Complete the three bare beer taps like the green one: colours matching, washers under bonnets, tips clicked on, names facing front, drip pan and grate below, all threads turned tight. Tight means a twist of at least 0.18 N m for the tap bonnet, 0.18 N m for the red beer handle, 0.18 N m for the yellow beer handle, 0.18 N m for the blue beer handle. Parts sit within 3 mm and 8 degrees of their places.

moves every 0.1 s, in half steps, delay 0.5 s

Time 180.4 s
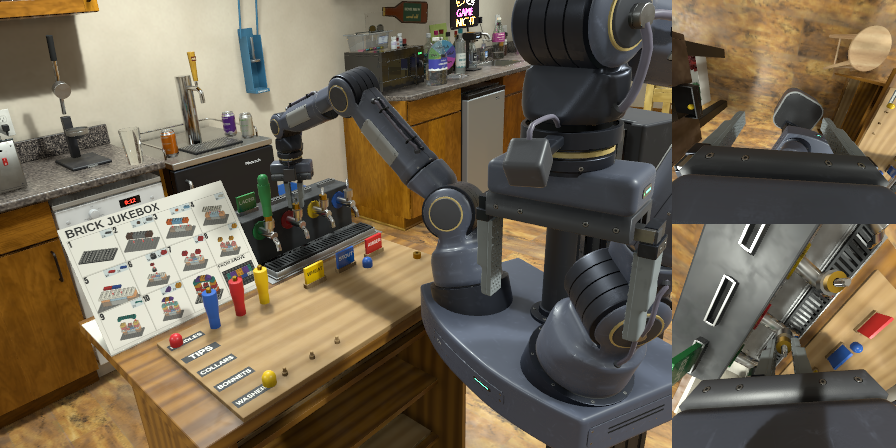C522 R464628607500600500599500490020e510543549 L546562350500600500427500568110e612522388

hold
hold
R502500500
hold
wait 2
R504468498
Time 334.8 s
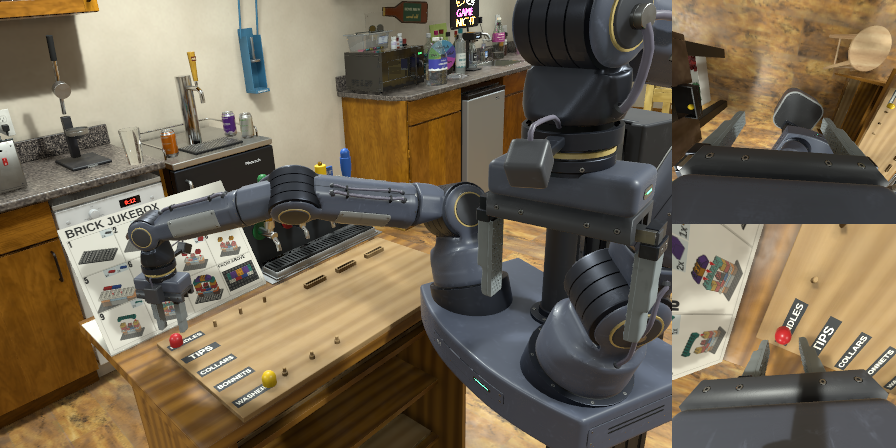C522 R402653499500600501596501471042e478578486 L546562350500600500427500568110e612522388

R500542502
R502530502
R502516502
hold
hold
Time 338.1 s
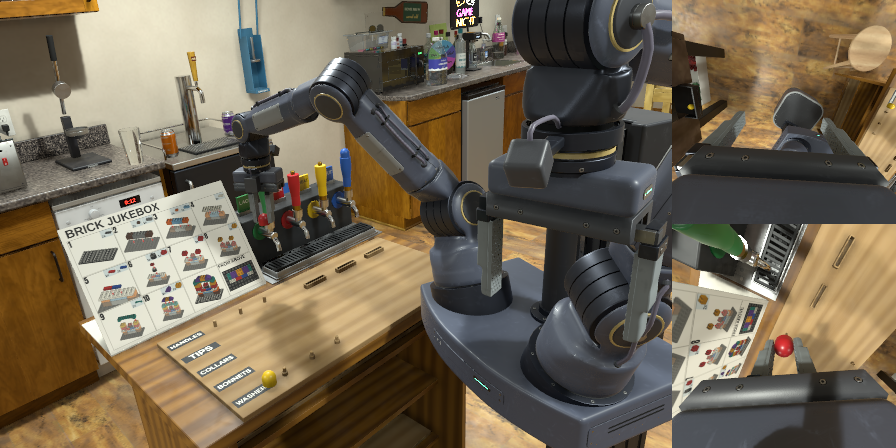C522 R452615557499600499596500472027e503534502 L546562350500600500427500568110e612522388

R526460605
R492472605
R463488594
R452502573
R464510544
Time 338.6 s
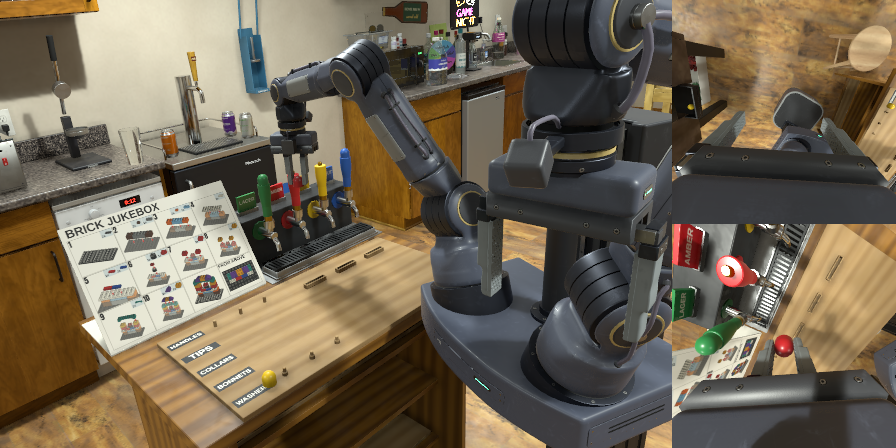C522 R472601582500600499596500471027e512528516 L546562350500600500427500568110e612522388

R481512521
R494508508
hold
hold
hold
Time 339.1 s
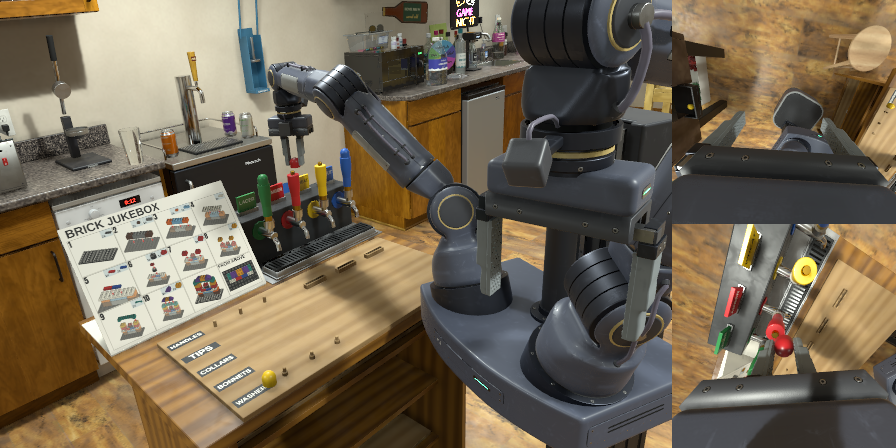C522 R465597606501600499596499472027e501543537 L546562350500600500427500568110e612522388

hold
hold
R502496498
hold
hold
R504498498
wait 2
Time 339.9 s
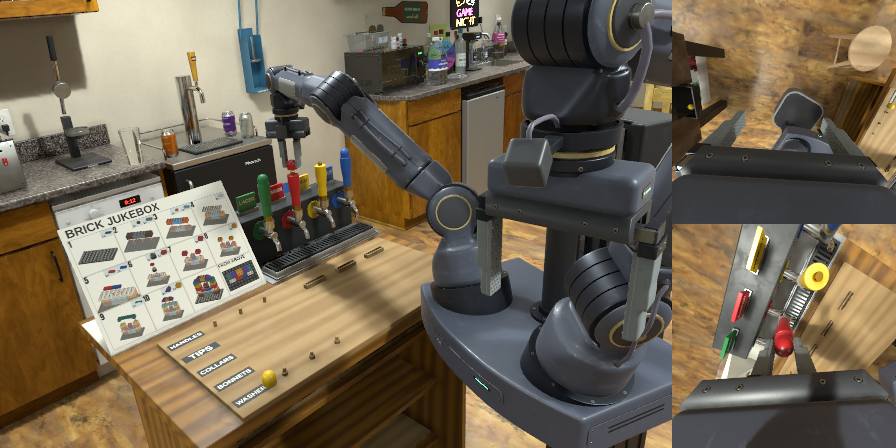C522 R464599607500600500596500471027e500544538 L546562350500600500427500568110e612522388

hold
R502500500
R502504500
R502506498
R502508498
R502508500
R502508500
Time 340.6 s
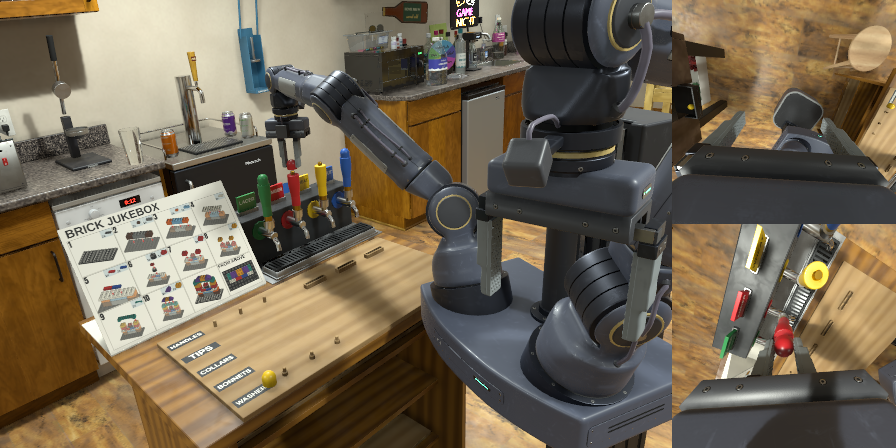C522 R464598607500600500596500471027e500544538 L546562350500600500427500568110e612522388

R502508500
R502510500
R502514500
R502518500
R502520498e490508493
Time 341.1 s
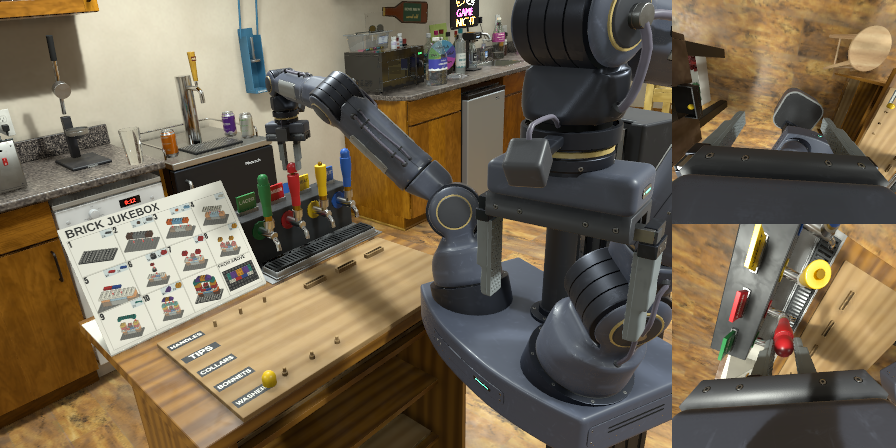C522 R464601607500600500596500471027e500544538 L546562350500600500427500568110e612522388

R502522498e490508493
R502526498
R502528498
R502526498
R502528498
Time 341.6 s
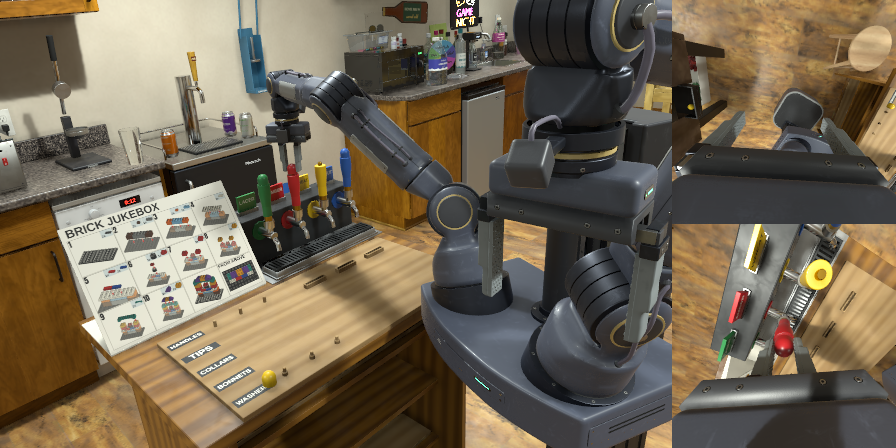C522 R464601607499600500596501471027e500544538 L546562350500600500427500568110e612522388

R502530498498500498500
hold
hold
hold
R502518498
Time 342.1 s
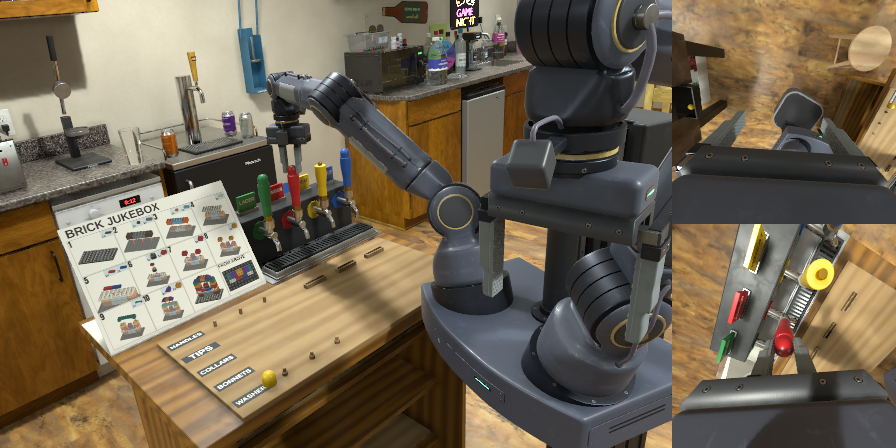C522 R464602607499600501596501471027e499545537 L546562350500600501427500568110e612521388

R502508498
R502500498
R502494498
hold
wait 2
R504498498
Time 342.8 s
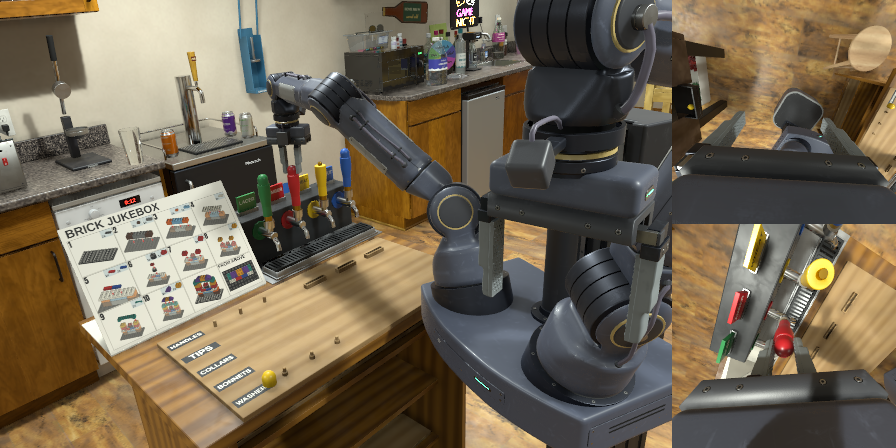C522 R464603607499600501596501471027e499545537 L546562350500600500427500568110e612522388

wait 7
R502498500500500500515
hold
hold
hold
hold
hold
hold
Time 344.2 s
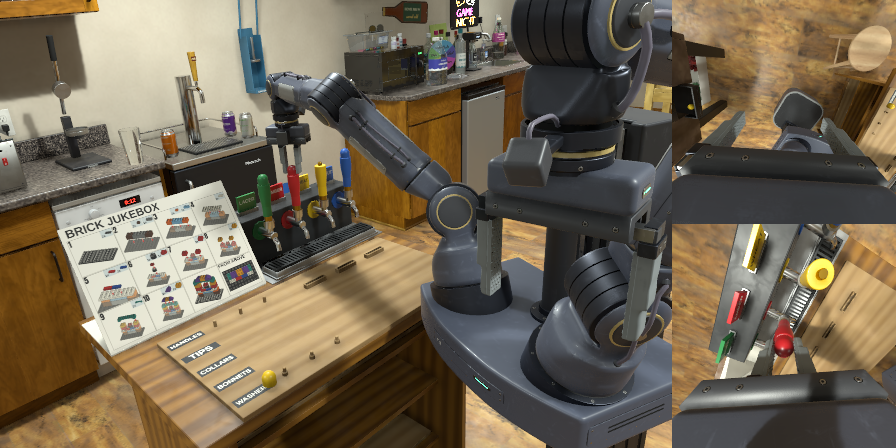C522 R464603607500600500596500471027e499545537 L546562350500600500427500568110e612522388

hold
R503492474
R501488444
R499502408
R498522386
R497536372e529456410
R497542374e527466414
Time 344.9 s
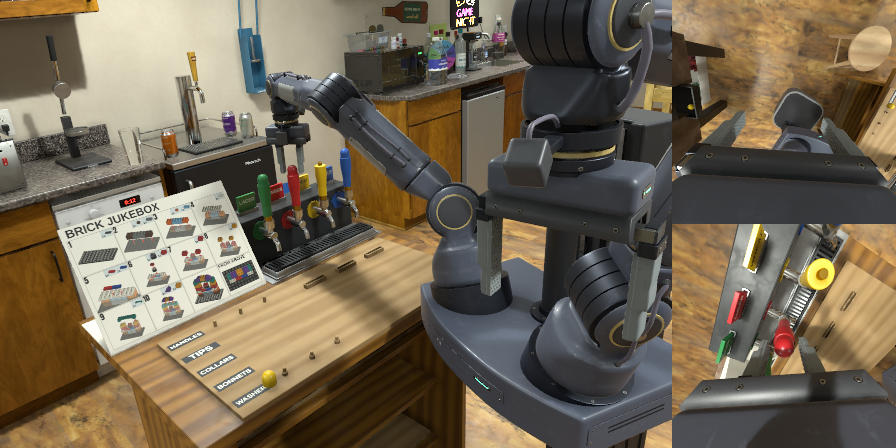C522 R464603607500600500596500471042e499543535 L546562350500600500427500568110e612522388

R495544372e528474420
R497544374e526480426
R497544372e522488427
R497544374e520494427
R495546374e516502427
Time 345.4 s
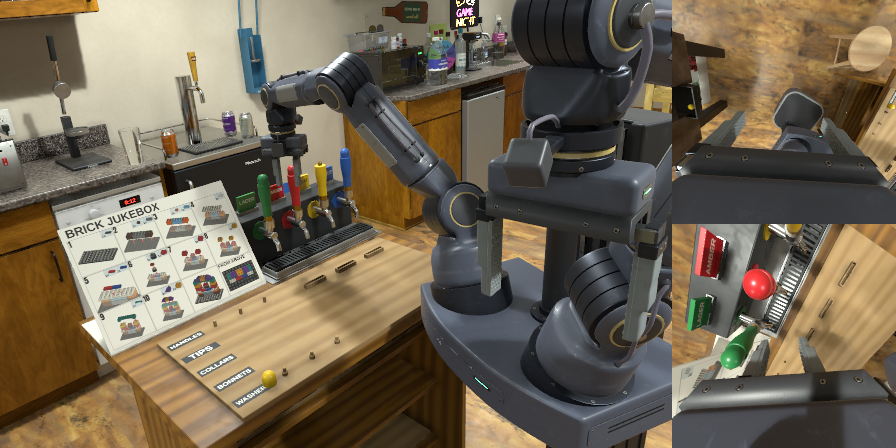C522 R463606583500600500596500471042e505533518 L546562350500600500427500568110e612522388

R495544376
R497544378
R497544378
R495546374
R495544376
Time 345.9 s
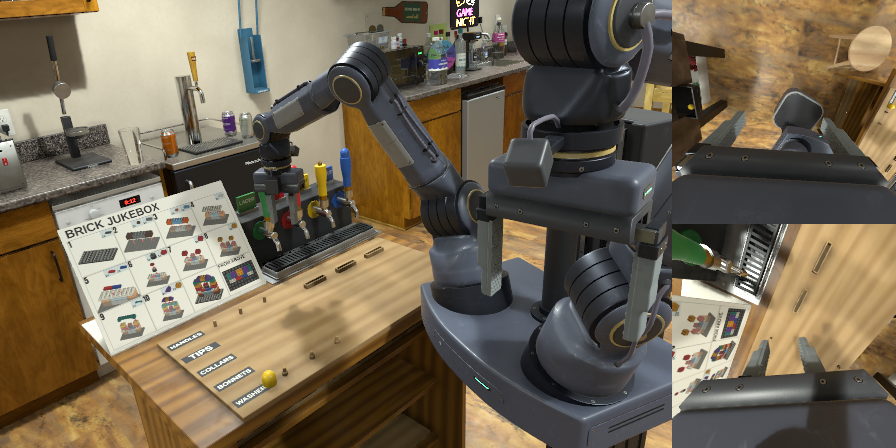C522 R462620545500600501596500471042e513528493 L546562350500600500427500568110e612522388

R497544376
R497546374e512534427
R495546376e512538429
R495546378e510540435
R495546382e511542439
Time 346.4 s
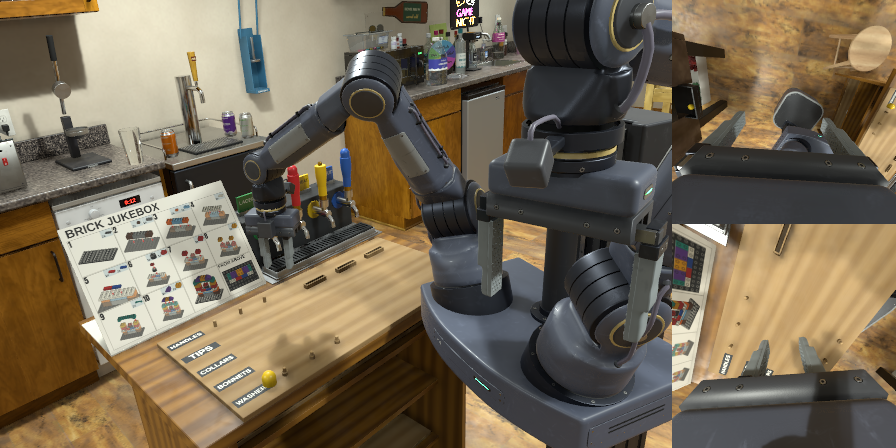C522 R460631515500600501596500471042e516531479 L546562350500600500427500568110e612522388

R496546386e509546443
R497542412
R499532446
R499516476
R500504494
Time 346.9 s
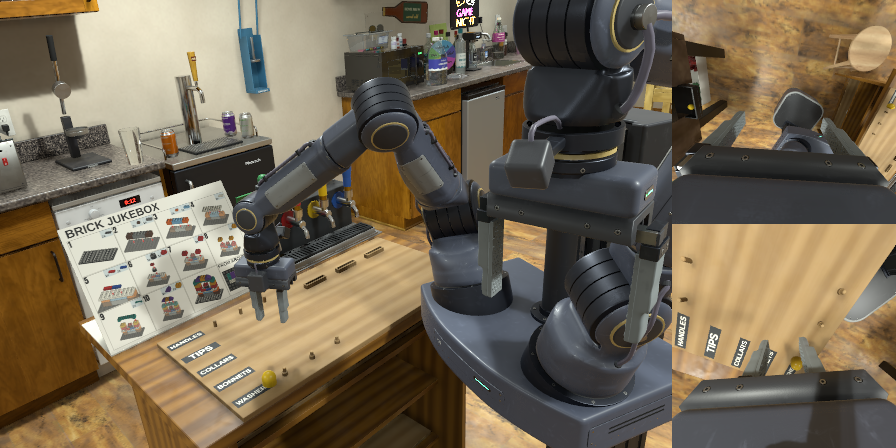C522 R459645478500600501596500471042e520543456 L546562350500600500427500568110e612521388

hold
hold
hold
hold
R500498504
